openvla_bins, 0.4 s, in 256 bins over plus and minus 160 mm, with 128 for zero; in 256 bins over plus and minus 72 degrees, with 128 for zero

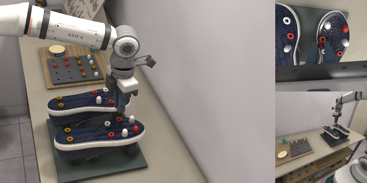R -55 45 1089, -10 79 60, 50 56 -66, 14. Base. Camera 1663, 10 -79 -60

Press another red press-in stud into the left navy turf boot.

129 131 127 128 128 128 0 128 128 128
